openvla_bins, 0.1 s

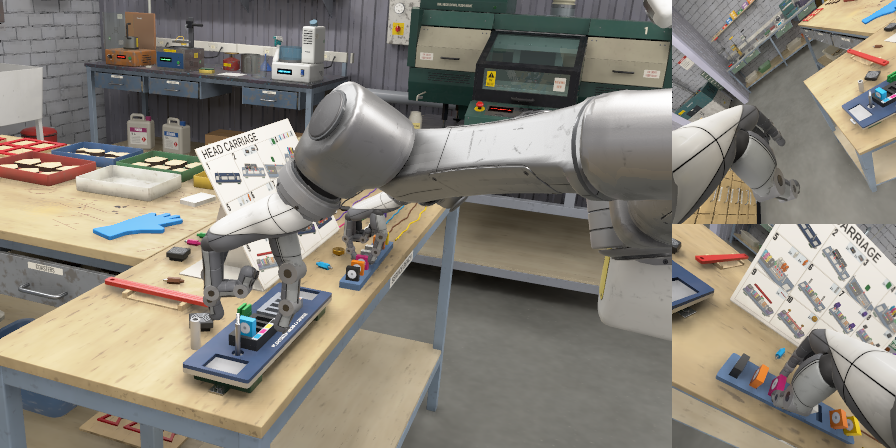R 56 65 1439, -5 95 31, -92 -16 36, 10, tips 16 32 134, 16 69 135, 7 47 78, -11 44 69. L -92 94 730, -5 95 31, 97 12 -22, 37, tips 13 -14 134, 16 -88 136, 7 -47 80, -11 -43 71. Base. Camera 551, 5 -95 -31

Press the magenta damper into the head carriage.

128 128 128 128 128 128 0 128 128 128 128 128 128 128 128 127 128 128 127 128 128 128 128 128 128 92 128 128 128 128 128 128 128 128 128 128 128 128 128 128 128
